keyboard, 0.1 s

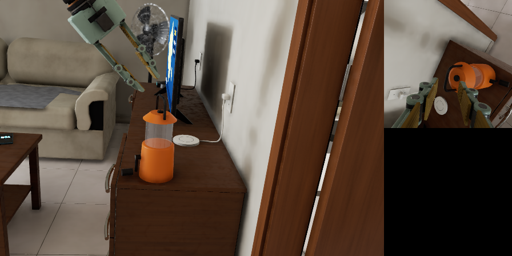R -118 189 963, 62 75 23, -66 66 -36, 45. Camera 505, 3 32 95, 100 -10 0

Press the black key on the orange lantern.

> d4 r1 w1 i1 e1 j1
